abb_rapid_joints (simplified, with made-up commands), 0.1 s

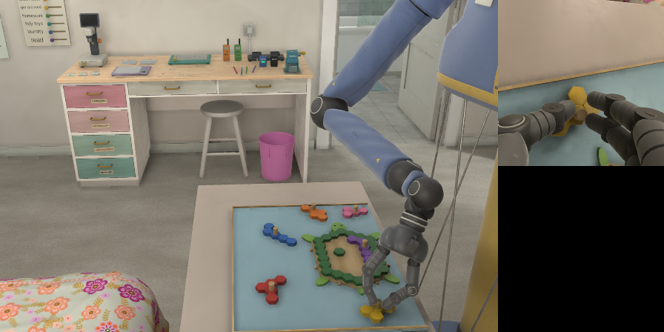R joints 30 24 -91 114 11 -77 117, 497 146 49, 51 23 -83, 75 -59 30, 12, tips 0 -18 177, 15 17 178, -15 16 178. Torso joints 870. Camera 1095 912 833, -31 -85 -43, -94 35 -1
MoveAbsJ [29.9,24.1,-91.1,114.1,11.0,-76.7,116.8], v10, fine, tool0;
g_MoveTo 11.8;
Set_thumb [0.0,-17.9,176.7];
Set_index [15.2,16.5,178.0];
Set_middle [-15.2,16.4,178.2];
Set_torso [869.9];

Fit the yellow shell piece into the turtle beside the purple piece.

MoveAbsJ [29.9,24.2,-91.2,113.9,11.3,-76.5,116.7], v30, fine, tool0;
g_MoveTo 2.5;
Set_thumb [0.0,-12.8,176.7];
Set_index [15.2,11.5,178.0];
Set_middle [-15.2,10.9,178.1];
